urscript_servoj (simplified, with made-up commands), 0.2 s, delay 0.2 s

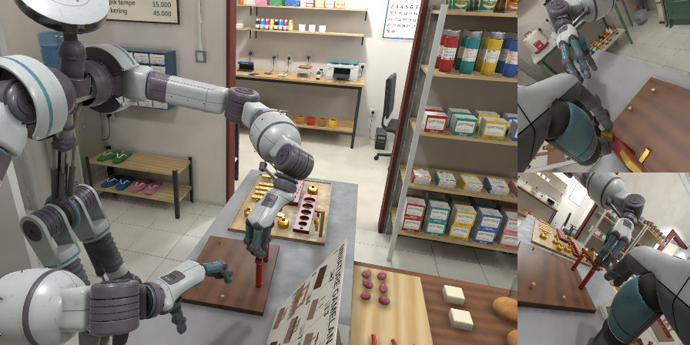R joints 22 50 -3 97 108 -66 -64, 620 -355 994, 22 43 -88, 37 79 48, 119, tips 21 -14 152, 30 130 154, 6 130 154. L joints 93 17 -90 74 113 -62 -60, 699 -139 1010, 1 -1 -100, 30 95 -1, 7, tips 22 -45 152, 34 -74 154, 8 -70 153. Torso joints 544. Base. Camera 909 -969 1620, -24 88 -41, 96 28 4
right: servoj([0.3861, 0.8791, -0.0440, 1.6964, 1.8884, -1.1565, -1.1153])
right: rq_move(0)
right: set_thumb([0.021, -0.014, 0.152])
right: set_index([0.030, 0.130, 0.154])
right: set_middle([0.006, 0.130, 0.154])
left: servoj([1.6219, 0.2964, -1.5748, 1.2912, 1.9803, -1.0859, -1.0435])
left: rq_move(241)
left: set_thumb([0.022, -0.045, 0.152])
left: set_index([0.034, -0.074, 0.154])
left: set_middle([0.008, -0.070, 0.153])
set_torso([0.544])
set_base([0.000, 0.000, 0.0000])

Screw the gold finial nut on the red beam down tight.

right: servoj([0.3857, 0.8796, -0.0423, 1.6995, 1.8892, -1.1555, -1.1141])
right: set_middle([0.006, 0.130, 0.155])
left: servoj([1.6244, 0.0504, -1.5651, 0.9055, 2.0602, -1.6457, -1.8362])
left: rq_move(255)
left: set_thumb([0.022, -0.048, 0.151])
left: set_index([0.033, -0.071, 0.153])
left: set_middle([0.009, -0.070, 0.153])
set_base([0.000, 0.000, 0.0003])
